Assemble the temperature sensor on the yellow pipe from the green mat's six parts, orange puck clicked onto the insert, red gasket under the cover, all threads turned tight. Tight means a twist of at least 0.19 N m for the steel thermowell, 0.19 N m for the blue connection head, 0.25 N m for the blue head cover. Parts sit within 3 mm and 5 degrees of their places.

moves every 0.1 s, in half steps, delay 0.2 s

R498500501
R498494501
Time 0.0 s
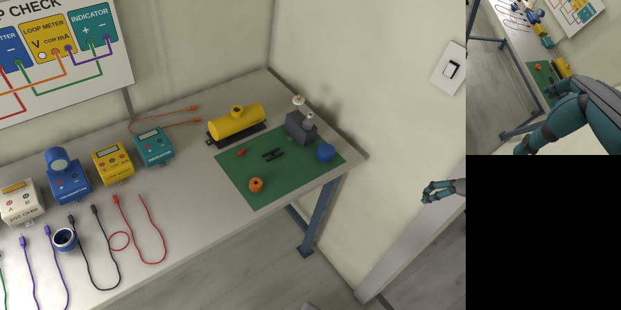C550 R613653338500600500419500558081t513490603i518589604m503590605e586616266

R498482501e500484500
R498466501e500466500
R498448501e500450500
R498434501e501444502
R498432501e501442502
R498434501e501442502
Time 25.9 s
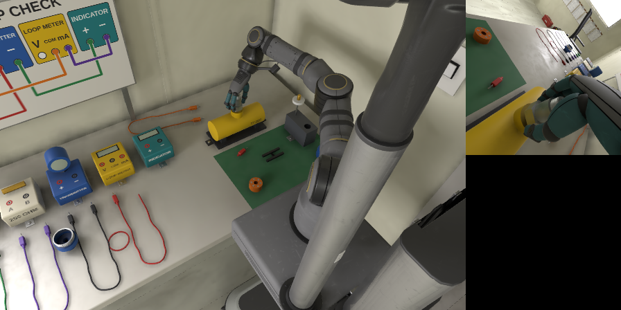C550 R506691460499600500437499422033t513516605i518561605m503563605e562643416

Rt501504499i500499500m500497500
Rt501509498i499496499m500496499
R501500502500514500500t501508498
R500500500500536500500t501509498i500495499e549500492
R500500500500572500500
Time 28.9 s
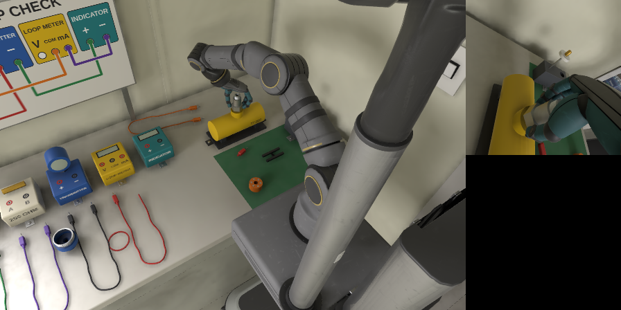C550 R505691461500600501600500497034t510514605i518559605m503562605e530618404

R499500498500362500500i500508500e559406455
R499498496500350500500t501497500
R498498494500348500500t501500500
R498498494500346500500
R497500492500346500500e573446455
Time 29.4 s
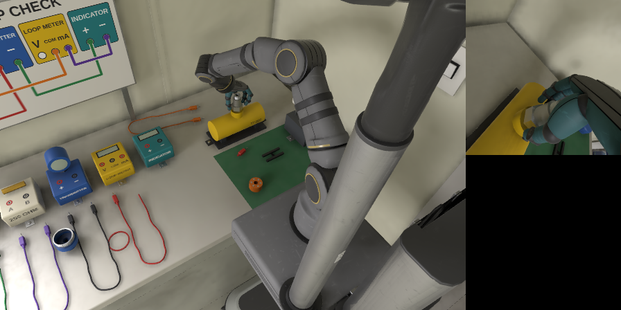C550 R505691461500600500565500576045t512510605i518567605m503568605e540602396

R500500493500350500500e576462468
R501502494500362500500
R502502496500376500500e589502508
R502502499500386500500
R501500502500392503500
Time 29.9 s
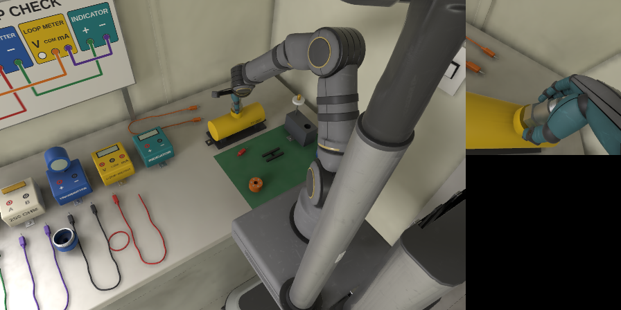C550 R505692460501600499480501598045t512510605i518568605m503568605e554595390

R502494506501392504500
R503488508502388506500
R506484508502376506500
R507488507499362506500
R508494504498352504500
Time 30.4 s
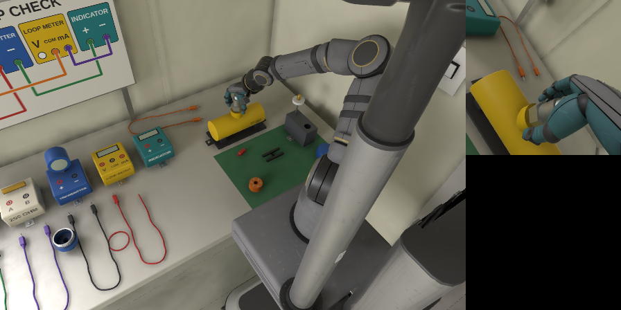C550 R505692459503600500414502550045t512510605i518568605m503568605e584617402

R506498501496348505500e442632563
R504502499495346503500
R502502499495354503500t501504499i500495500m500495500
R500502497496376501500t501505499
R499500496497406500500t500505500i500495500m500495500
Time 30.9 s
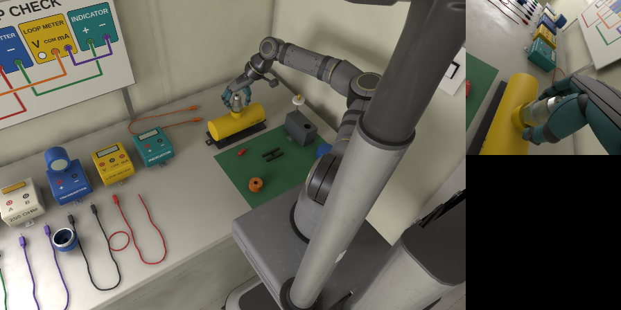C550 R506691461500600501411501454043t512511605i518567605m503567605e575641413

R501500494497444500500t500504500i499500500m500495500
Rt500504500i500501500m500495500
R502500499499490498500t500504500i500502500m500499500
Rt500504500
Rt500501500i500498500m500498499
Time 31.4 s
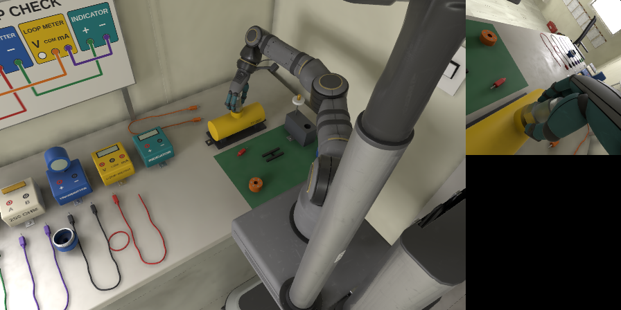C550 R506691460499600500437500422033t513517604i518565605m503561606e561643416

Rt500505499i500495500m500495499
R500498500500502500500t500507498i500494499
R500498500500518500500
R500500500500542500500t500508499i500496500m501494499e556502492
R500500500500580500500
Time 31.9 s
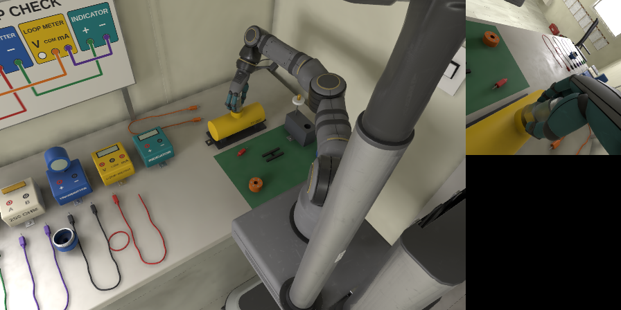C550 R506691460500600500438500422029t513519604i518561605m503561606e561643416

R499498498501614502500
R497498500501638502500t501508498i499496499m500493498e637464451
R497498500500648503500t500509498i499495499
R497500500500650503500t500511497i499494498
R498500501501648504500m500493498
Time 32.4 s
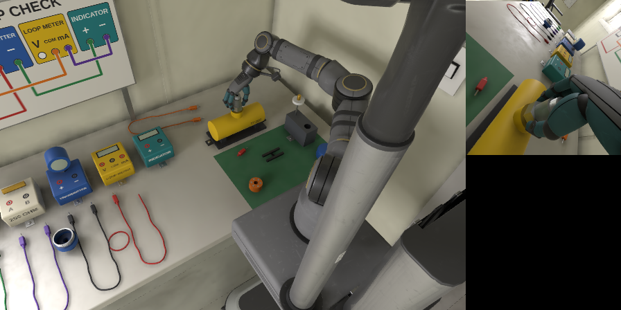C550 R506692460502600501404502473028t514520604i518561605m503561606e583638410

R498502501501640504500t499511497e470328440
R498504501501630504500
R498504501501620504500
R501502502500614503500e322356426
R502496503501612504500
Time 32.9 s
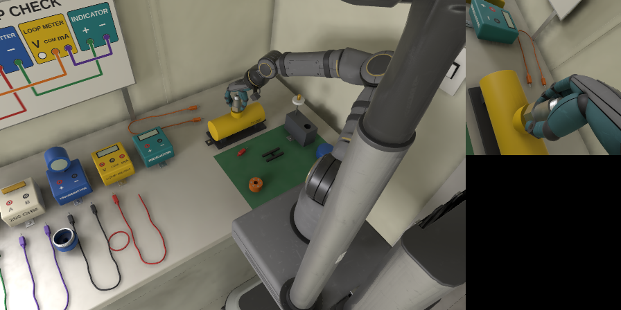C550 R505692460502600499428502569027t513520604i518560604m503560605e576607399

R503490505502616503500
R503492508504628502500e404484480
R503492508504640499500
R503494508503648498500t499509498i499496499
R505494507502652499500i499496500
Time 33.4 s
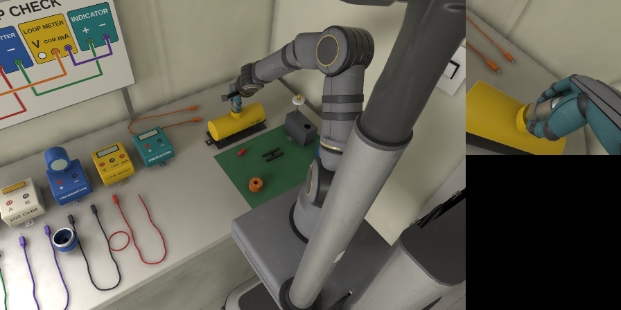C550 R505692460499600498491502600027t514520604i518560604m503560605e550595391

R505494504500654497500t498512498
R506496501499654498500t498513497i500498500m501496499e430580553
R504496499499654498500
R504496499499646498500t500509498m500498499
R505496497499626498500t501502500i500499500m500499500
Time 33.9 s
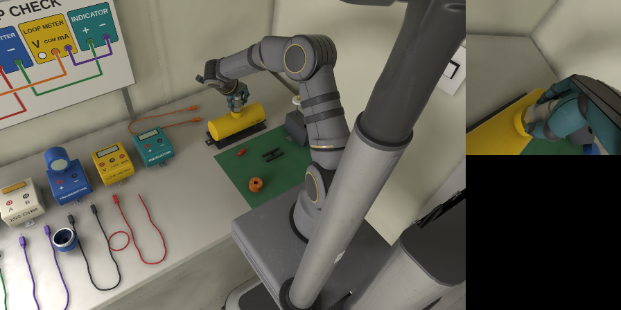C550 R505692461499600500581501558028t512518605i518559605m503558605e536608400

R503498498499590498500t501499500i499500500m499500500
R502498496499532498500t501498500i499501500m500501500
R500500497500472500500t501498500i500502500m500502500e511482495
R499500498500416500500t501497500i500503500m500502500
R499498498500380500500t500494500i500508500m500507500
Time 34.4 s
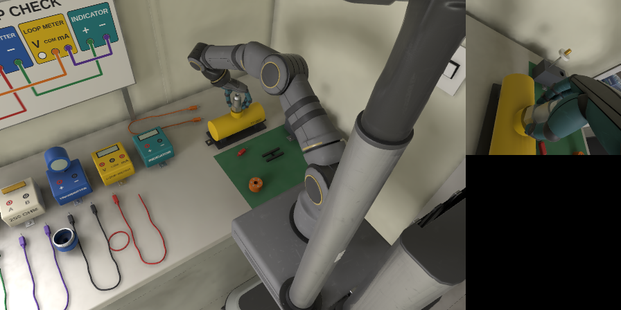C550 R505692461500600500600500500032t513516605i518560605m503560606e530618404

R497498500500358500500i500507500m500507499e561406454
R498498497500350500500
R499498496500346500500t500499500
R498498494500346500500m500501500
R500500493500346500500e575448457
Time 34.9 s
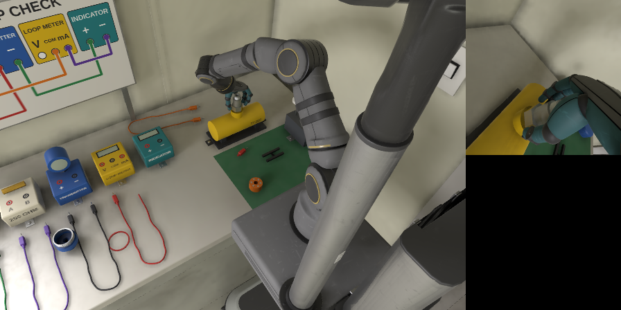C550 R505692461500600500562500579045t513510605i518568605m503568605e541602396

R500500493500352500500
R501500494500364500500e579484490
R502500496500378500500
R502500499500388500500
R501500502501392502500
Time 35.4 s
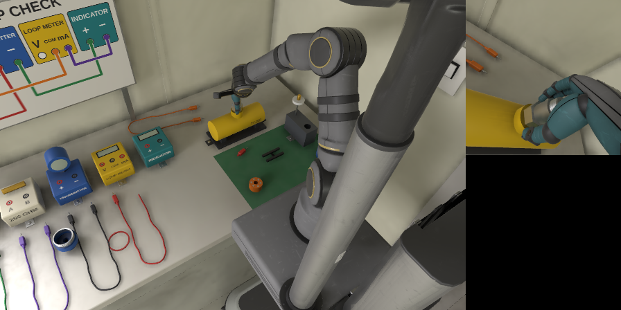C550 R505692460501600499477501597045t513510605i518568605m503568605e555595391

R502494506501392504500
R504488509502386506500
R505484511500372507500
R507488507499360506500e563696558
R508494504498350504500e495666558
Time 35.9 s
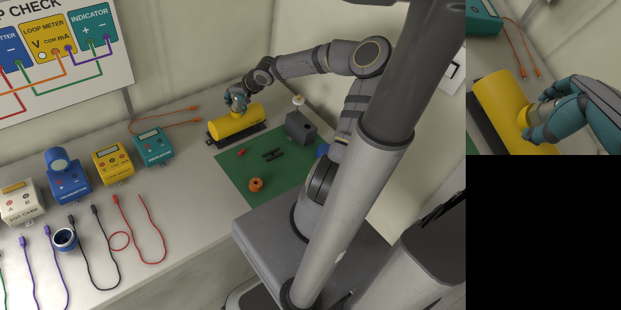C550 R505692459503600500412502547045t513510605i518568605m503568605e584618402

R506500501498346504500e434622559
R504502499497346502500
R502502499497358502500t500505500i500495500m500495500
R500500497496380501500
R499498496496414501500t500505500i500495500m500495500
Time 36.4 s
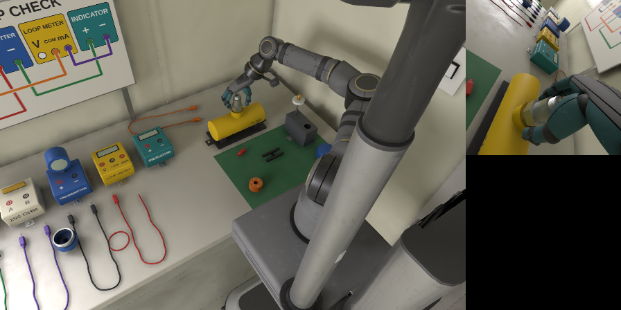C550 R506692460500600502413501450043t513511605i518567605m503567605e574642413

R500498497497450500500t500504500i500496500m500501500
Rt500504500i500501500
Rt500505500
Rt500505500
Rt500505500
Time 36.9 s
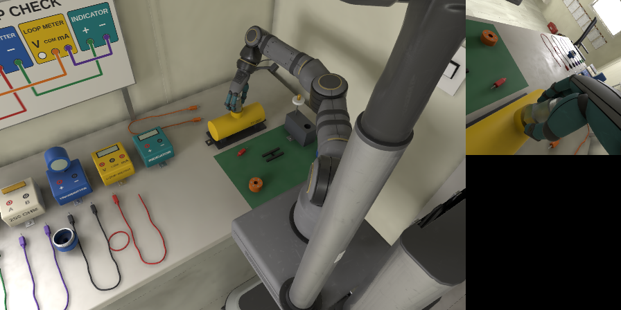C550 R506691460499600500438500421035t513518605i518565605m503566605e561643416

R500500500499504498500t500502500
R499500498500524500500t500504499i500497500m500498500
R499500498500550500500t500508498i500494500m501497500e564502494
R499500498500586500500t500505499i500497500m500498500
R499500498500618500500t501506499i500497500m500498500
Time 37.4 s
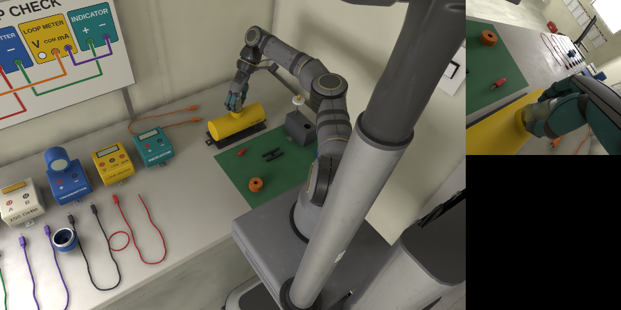C550 R506692460500600500431500428030t513521605i518563605m503565605e564643416

R499498498501640502500t502507498i500497499
R498498497500650503500t502508498i500496499m500498499e613432441
R496498498501650504500t502509498i499495499m500497499
R496500498499646506500t501511497i499493499m500496499
R495500496501636504500t501512497
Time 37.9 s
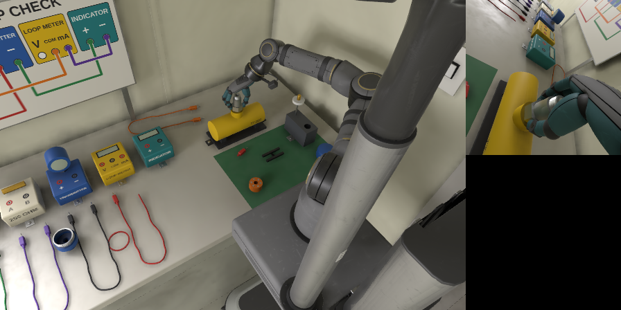C550 R506692460503600501402502518029t513521604i518562605m503564605e586634407

R495502496499624506500
R496504498501614504500m500498500e344330432
R496500501500610503500t504512497
R498496504500610503500t505512497
R497492507502616503500
